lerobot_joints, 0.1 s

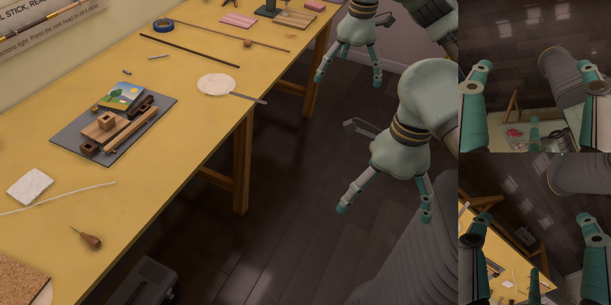R joints 134 35 -101 77 -117 147 75, 470 -245 410, 0 0 -100, 0 100 0, 142, tips 0 -82 147, 71 41 147, -71 41 147. L joints 132 27 -95 88 -101 133 -75, 433 130 389, 0 0 -100, 0 -100 0, 142, tips 0 82 147, 71 -41 147, -71 -41 147. Torso joints 387. Base. Camera 650 580 921, 10 -69 -71, -99 -14 0
{"right_j1.pos": 134.2, "right_j2.pos": 35.2, "right_j3.pos": -101.0, "right_j4.pos": 76.7, "right_j5.pos": -117.1, "right_j6.pos": 147.3, "right_j7.pos": 75.0, "right_grip.pos": 100, "right_thumb_x.pos": 0.0, "right_thumb_y.pos": -81.8, "right_thumb_z.pos": 146.7, "right_index_x.pos": 70.7, "right_index_y.pos": 40.8, "right_index_z.pos": 146.7, "right_middle_x.pos": -70.7, "right_middle_y.pos": 40.8, "right_middle_z.pos": 146.7, "left_j1.pos": 132.3, "left_j2.pos": 27.1, "left_j3.pos": -95.4, "left_j4.pos": 87.8, "left_j5.pos": -101.3, "left_j6.pos": 132.7, "left_j7.pos": -74.8, "left_grip.pos": 100, "left_thumb_x.pos": 0.0, "left_thumb_y.pos": 82.0, "left_thumb_z.pos": 146.6, "left_index_x.pos": 71.1, "left_index_y.pos": -41.0, "left_index_z.pos": 146.5, "left_middle_x.pos": -71.1, "left_middle_y.pos": -41.1, "left_middle_z.pos": 146.5, "t1.pos": 386.7, "forward.pos": 0.0, "left.pos": 0.0, "turn_left.pos": 0.0}

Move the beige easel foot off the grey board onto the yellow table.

{"right_j1.pos": 134.2, "right_j2.pos": 35.2, "right_j3.pos": -101.0, "right_j4.pos": 76.6, "right_j5.pos": -117.1, "right_j6.pos": 147.3, "right_j7.pos": 74.9, "right_grip.pos": 100, "right_thumb_x.pos": 0.0, "right_thumb_y.pos": -81.8, "right_thumb_z.pos": 146.7, "right_index_x.pos": 70.7, "right_index_y.pos": 40.8, "right_index_z.pos": 146.8, "right_middle_x.pos": -70.7, "right_middle_y.pos": 40.8, "right_middle_z.pos": 146.8, "left_j1.pos": 132.3, "left_j2.pos": 27.0, "left_j3.pos": -95.4, "left_j4.pos": 87.6, "left_j5.pos": -101.3, "left_j6.pos": 132.8, "left_j7.pos": -75.0, "left_grip.pos": 100, "left_thumb_x.pos": 0.0, "left_thumb_y.pos": 82.0, "left_thumb_z.pos": 146.6, "left_index_x.pos": 71.1, "left_index_y.pos": -41.0, "left_index_z.pos": 146.5, "left_middle_x.pos": -71.1, "left_middle_y.pos": -41.0, "left_middle_z.pos": 146.5, "t1.pos": 386.7, "forward.pos": 26.1, "left.pos": -50.1, "turn_left.pos": 4.1}
